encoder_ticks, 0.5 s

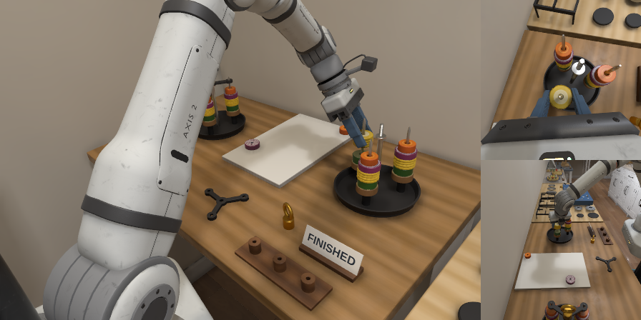R joints -27 38 88 -35 59 -71, 643 177 983, 23 -44 -87, -88 -47 0, 41. Torso joints 500. Base. Camera 72 -319 1393, 39 76 -52, 85 -52 -11
1737,2477,3050,1646,2720,1243,41,500,0,0,2048

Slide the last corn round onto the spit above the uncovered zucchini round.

1737,2500,3063,1633,2691,1267,56,500,0,0,2048
